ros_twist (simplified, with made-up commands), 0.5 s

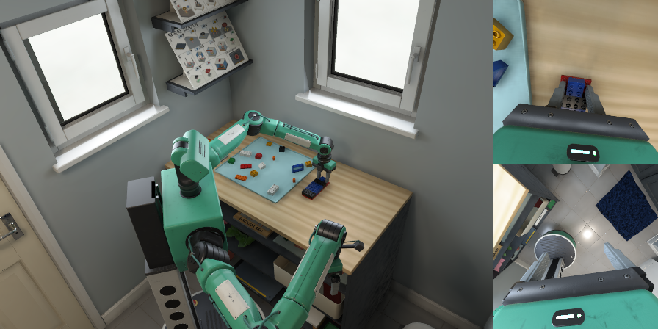R 448 -366 271, 0 0 -100, 0 -100 0, 110. L 711 362 29, -1 0 -100, 59 -81 0, 40. Base. Camera 123 -1094 1374, 11 78 -62, 98 -20 -8

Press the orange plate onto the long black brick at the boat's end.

right_twist: {linear: {x: -0.001, y: 0.000, z: 0.001}, angular: {x: 0.00, y: 0.00, z: 0.00}}
right_gripper: {position: 0.110}
left_twist: {linear: {x: -0.025, y: 0.010, z: 0.057}, angular: {x: 0.00, y: 0.00, z: 0.00}}
left_gripper: {position: 0.077}
cmd_vel: {linear: {x: 0.000, y: 0.000}, angular: {z: 0.000}}
